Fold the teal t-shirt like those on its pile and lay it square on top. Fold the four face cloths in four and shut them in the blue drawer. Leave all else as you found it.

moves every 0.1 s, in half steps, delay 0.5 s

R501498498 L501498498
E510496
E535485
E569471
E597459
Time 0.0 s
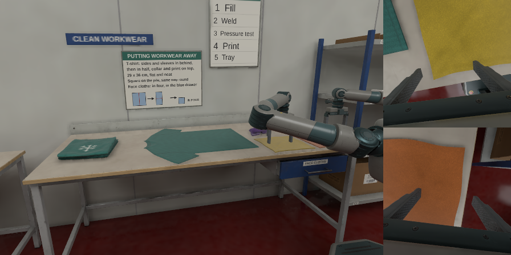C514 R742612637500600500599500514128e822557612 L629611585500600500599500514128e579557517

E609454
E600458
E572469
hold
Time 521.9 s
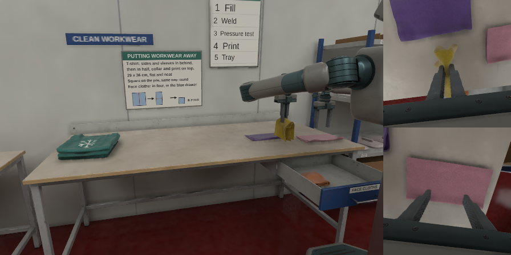C514 R715601631500600500598500521080e796537604 L645587615501600500598499521012e577531564

hold
hold
hold
hold
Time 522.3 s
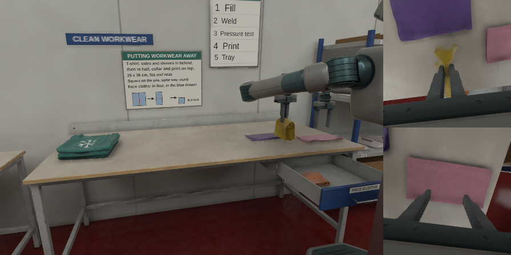C514 R715601631500600500598500520080e796537604 L645587615501600500598499521012e577531564

hold
hold
hold
hold
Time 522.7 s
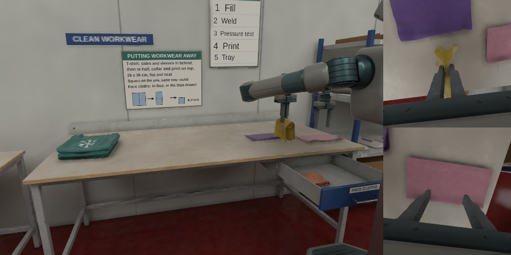C514 R715601631500600500598500520080e796537604 L644587615501600500598499521012e577531564

hold
hold
hold
hold
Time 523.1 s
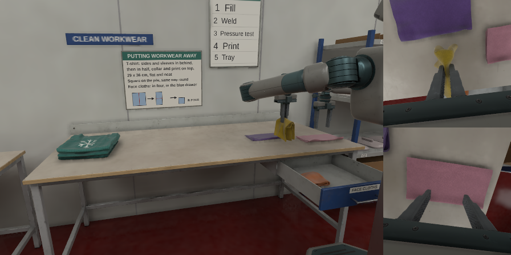C514 R715601631500600500598500520080e796537604 L644587615501600500598499521012e577531564

hold
hold
L509496488
L518496475500500498500
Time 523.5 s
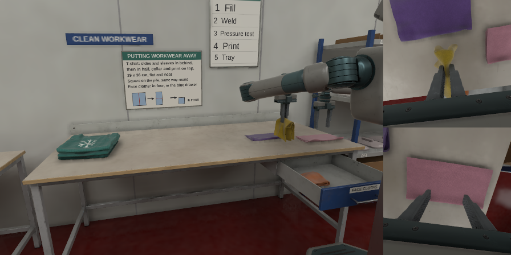C514 R715601631500600500598500520080e796537604 L645587615501600500598499521012e577531564

L530494457
L541494445501500496500
L552492431501500494500
L562492423500500492500
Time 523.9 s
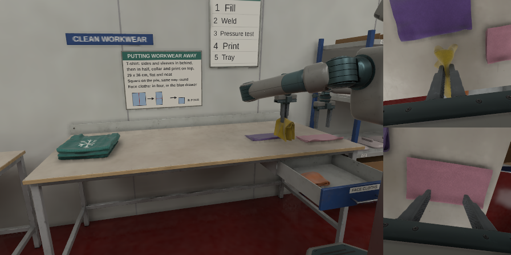C514 R715601631500600500598500520080e796537604 L645587614501600500598499521012e577531564

L568494421500500492500
L572496422500500492500
L576496424500500492500
L577496429500500492500
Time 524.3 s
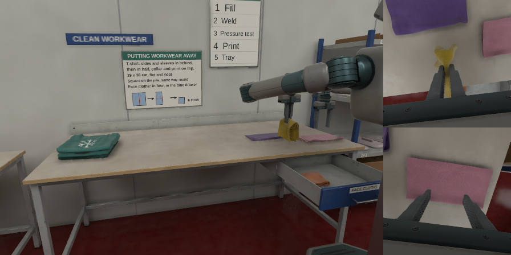C514 R715601631500600500598500521080e796537604 L651586606502600501598497521012e577533564

L580498432500500490500
L582500434503502486500
L584502432504502482500
L586502433504500480500
